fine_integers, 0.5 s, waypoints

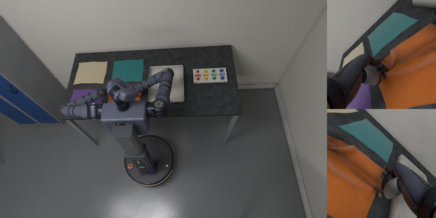R 418 22 54, 0 0 -100, 100 -1 0, 23, tips 15 20 125, 15 73 125, 6 43 75, -10 40 66, -22 39 60. L 420 246 55, 0 0 -100, -100 2 0, 0, tips 18 -43 123, 24 -56 125, 9 -52 124, -10 -43 56, -22 -42 51. Base. Camera -626 -380 1734, 46 9 -88, 1 -100 -9
41759,2201,5379,-22333,-22076,3,2345,1528,1977,12450,1535,7310,12550,629,4333,7473,-999,4029,6646,-2172,3901,5995,41985,24635,5467,-22024,22366,55,0,1760,-4283,12290,2421,-5611,12490,851,-5205,12437,-1026,-4313,5585,-2179,-4181,5113,0,0,0

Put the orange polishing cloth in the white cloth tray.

41611,2457,1685,-22338,-22075,5,2323,1520,1998,12449,1527,7322,12551,624,4347,7520,-1080,4034,6608,-2136,3832,5939,41987,24645,5467,-22024,22370,53,0,1786,-6319,11330,2146,-4448,12026,570,-4186,11865,-1038,-4338,5544,-2121,-4175,5101,0,0,1
